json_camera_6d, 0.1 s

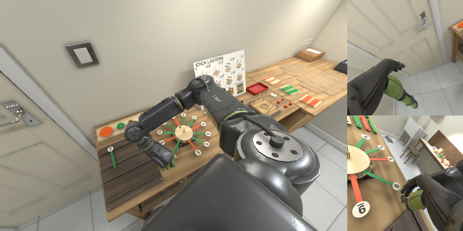R -32 210 584, 6 68 73, 90 28 -33, 2, tips 17 43 121, 23 60 124, 6 59 123, -10 40 65, -21 39 59. L -570 304 78, 0 67 74, 66 56 -51, 96, tips 15 12 123, 21 -106 124, 4 -106 125, -13 -107 122, -28 -104 102. Base. Head -41 48. Camera 606, 0 -67 -74
{"right": {"position": [-0.032, 0.210, 0.584], "rotation": [0.428, -0.674, 0.602, 0.902, 0.277, -0.330], "gripper": 0.002, "thumb": [0.017, 0.043, 0.121], "index": [0.023, 0.060, 0.124], "middle": [0.006, 0.059, 0.123], "ring": [-0.010, 0.040, 0.065], "little": [-0.021, 0.039, 0.059]}, "left": {"position": [-0.570, 0.304, 0.078], "rotation": [0.754, -0.488, 0.440, 0.656, 0.559, -0.506], "gripper": 0.096, "thumb": [0.015, 0.012, 0.123], "index": [0.021, -0.106, 0.124], "middle": [0.004, -0.106, 0.125], "ring": [-0.013, -0.107, 0.122], "little": [-0.028, -0.104, 0.102]}, "base": [0.000, 0.000, 0.000], "head": [-0.717, 0.837]}

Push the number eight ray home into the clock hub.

{"right": {"position": [-0.032, 0.213, 0.587], "rotation": [0.427, -0.673, 0.604, 0.903, 0.278, -0.329], "gripper": 0.015, "thumb": [0.015, 0.030, 0.124], "index": [0.024, 0.063, 0.125], "middle": [0.007, 0.063, 0.125], "ring": [-0.010, 0.040, 0.065], "little": [-0.021, 0.039, 0.059]}, "left": {"position": [-0.570, 0.304, 0.078], "rotation": [0.754, -0.488, 0.439, 0.656, 0.559, -0.506], "gripper": 0.096, "thumb": [0.015, 0.012, 0.123], "index": [0.021, -0.106, 0.124], "middle": [0.004, -0.106, 0.125], "ring": [-0.013, -0.107, 0.122], "little": [-0.028, -0.104, 0.102]}, "base": [0.000, 0.000, 0.000], "head": [-0.716, 0.837]}
